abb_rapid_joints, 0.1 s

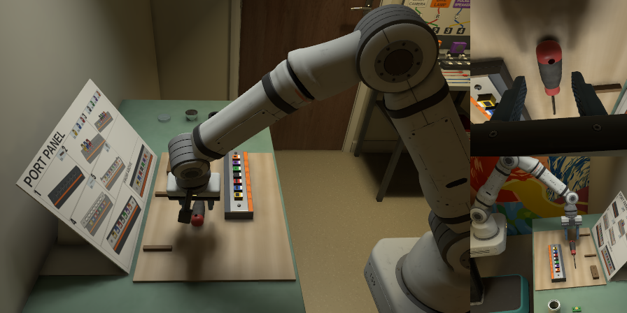R joints 12 30 103 -30 47 -78, 570 -194 74, -3 -38 -93, 100 -5 -1, 51. Torso joints 461. Base. Camera 529 409 674, -6 -80 -60, -100 5 3
MoveAbsJ [12.1,30.0,103.5,-30.4,47.5,-78.2], vmax, fine, tool0;
g_MoveTo 50.9;
Set_torso [460.8];
Set_base [0.0,0.0,0.0];

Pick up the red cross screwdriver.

MoveAbsJ [12.5,31.8,103.6,-31.3,45.8,-76.7], vmax, fine, tool0;
g_MoveTo 45.9;
